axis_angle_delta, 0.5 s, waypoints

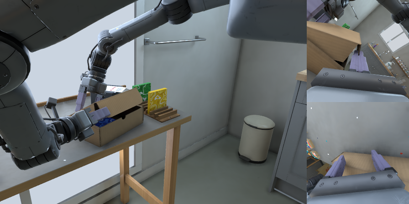R 610 12 51, -6 45 -89, 0 -89 -45, 80. L 440 91 116, 0 -100 0, -77 0 63, 2. Base. Camera -47 564 410, 51 -78 -36, -83 -55 3

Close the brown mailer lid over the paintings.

right position: -0.1 0.0 0.0; rotation: 0.05 0.60 0.80 0.2
left position: 0.3 0.0 0.4; rotation: -0.24 0.95 0.21 1.2; gripper: 0.4
